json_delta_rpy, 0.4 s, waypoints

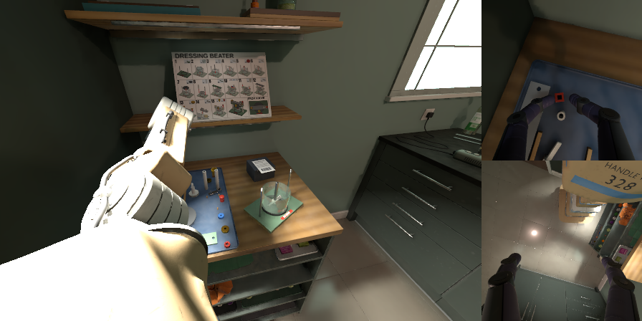R 255 -202 426, 0 0 -100, 0 100 0, 126, tips 0 -74 146, 0 74 147. L 96 879 57, -1 45 -89, 100 2 0, 22, tips 0 20 146, 0 -19 147. Base. Head 61 31. Camera 60 83 569, 42 75 -52, 87 -49 0

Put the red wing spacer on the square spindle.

{"right": {"position": {"x": 0.5, "y": -1.3, "z": -0.1}, "index": {"index_x": 0.0, "index_y": -0.1, "index_z": 0.0}}, "left": {"position": {"x": -1.1, "y": 6.2, "z": -4.1}, "rotation": {"roll": 0.9, "pitch": 0.0, "yaw": 0.2}, "index": {"index_x": 0.0, "index_y": -0.1, "index_z": 0.1}}, "base": {"forward": -0.1, "left": 0.3, "turn_left": 0.0}, "head": {"pan": 0.0, "tilt": -0.2}}
